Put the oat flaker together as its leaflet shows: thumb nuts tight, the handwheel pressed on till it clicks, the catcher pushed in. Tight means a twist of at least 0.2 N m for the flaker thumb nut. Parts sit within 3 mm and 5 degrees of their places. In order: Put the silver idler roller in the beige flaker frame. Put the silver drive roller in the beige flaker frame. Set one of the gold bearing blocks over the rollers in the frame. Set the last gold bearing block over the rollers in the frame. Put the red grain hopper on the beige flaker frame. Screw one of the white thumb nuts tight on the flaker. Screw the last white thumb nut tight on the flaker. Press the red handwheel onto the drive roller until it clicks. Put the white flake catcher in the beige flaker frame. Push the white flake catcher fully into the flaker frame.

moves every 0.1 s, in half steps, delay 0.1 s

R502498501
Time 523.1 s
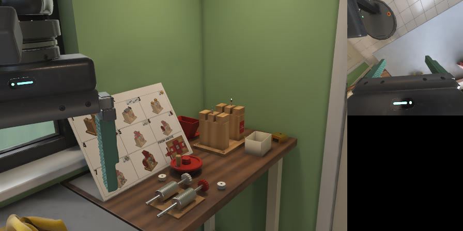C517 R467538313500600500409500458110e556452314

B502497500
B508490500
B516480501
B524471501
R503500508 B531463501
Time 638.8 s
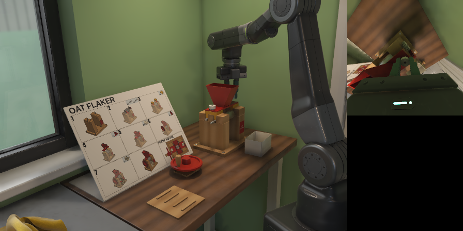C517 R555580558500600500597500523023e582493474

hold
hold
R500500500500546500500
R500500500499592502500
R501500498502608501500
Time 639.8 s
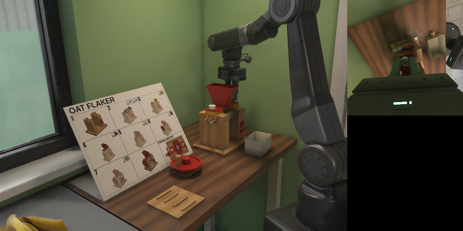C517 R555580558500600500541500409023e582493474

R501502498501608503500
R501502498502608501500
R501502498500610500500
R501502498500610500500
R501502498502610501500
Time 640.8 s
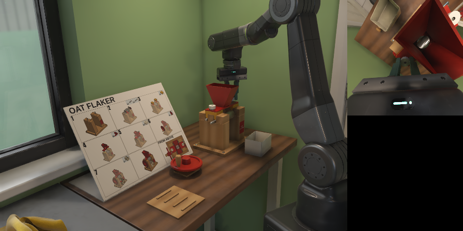C517 R555581558500600500400500497023e582493474

R501502498502608501500
R501502498502608501500
R501502498499610502500
R499502497499610502500
R499502497502610501500
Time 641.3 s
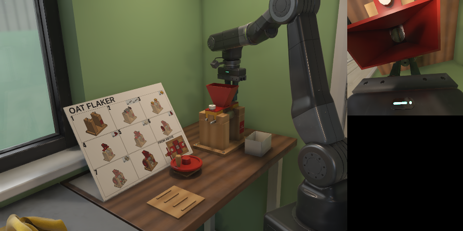C517 R555581558500600500456500590023e582493474

R499502497502608501500
R501502498499608502500
R501502498501610503500
R501502498502610501500
R501502498500602500500
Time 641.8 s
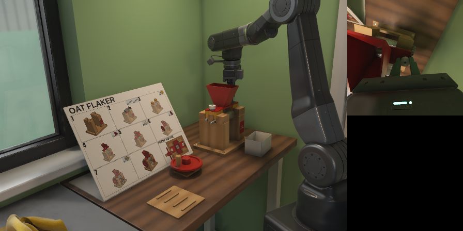C517 R555581558500600500546500589023e582493474

R499502497500564500500
hold
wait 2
R501502498500500500515
R501502498500500500510
hold
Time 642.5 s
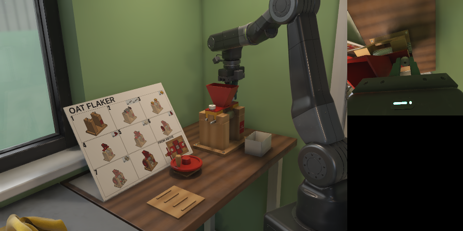C517 R555581558500600500577500564023e582493474

hold
hold
R501498498
R501498498500474500500
R501498498500428500500
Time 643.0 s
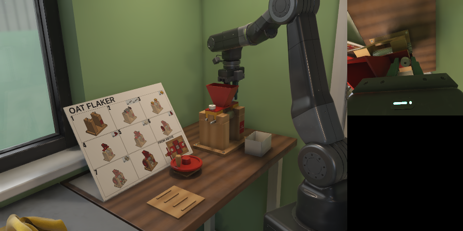C517 R555581558500600500575500566033e582493474

R501498498500398500500
R501496498500390500500
R501496498500390500500
R503498499500390500500
R503498499500388500500
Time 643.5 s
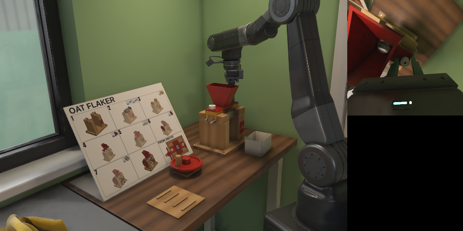C517 R555581558500600500499500600033e582493474

R502498496500388500500
R502498496500388500500
R501498498500390500500
R501500498500390500500
R501500498500388500500
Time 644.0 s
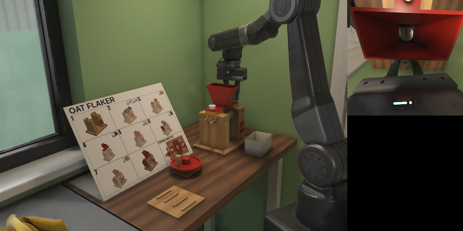C517 R555581558500600500412500548033e582493474

R501498498500388500500
R501498498501390498500
R501498498501390498500
R501498498500388500500
R501500498500388500500
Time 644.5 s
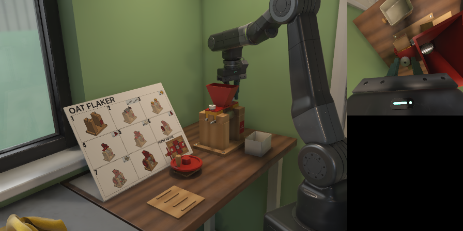C517 R555581558500600500415500448033e582493474

R501500498500388500500
R501498498500388500500
R501498498501390498500
R501498498501390498500
R501498498500388500500
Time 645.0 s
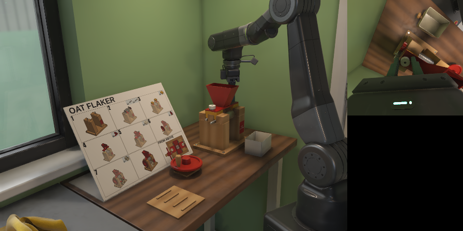C517 R555581558500600500504500400033e582493474

R501498498500388500500
R501500498502390501500
R501500498500390500500
R501498498500388500500
R501498498500414500500
